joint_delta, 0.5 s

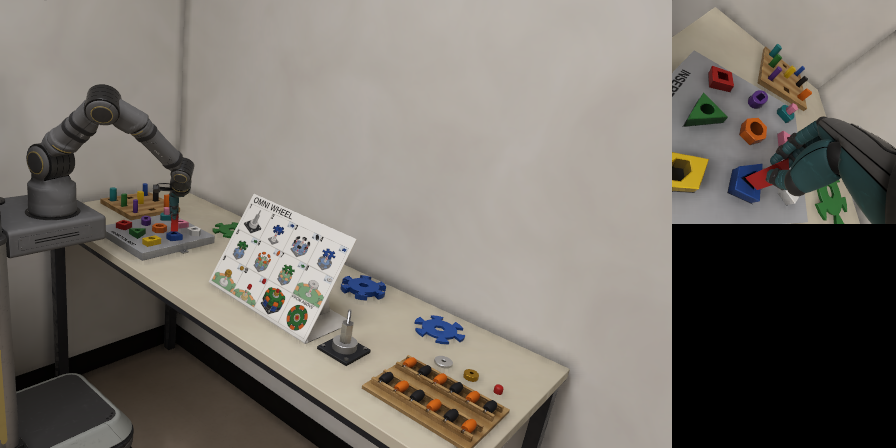R joints 75 39 48 114 14 41 -105, 410 -108 912, 0 -1 -100, 51 86 0, 6, tips 13 29 104, 18 46 105, 3 50 106. Torso joints 589. Base. Camera -680 -1651 1597, 74 58 -33, 65 -75 13

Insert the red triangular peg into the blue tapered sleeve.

R498517497506495476485494t501511497i499493498m500495498 B500500500
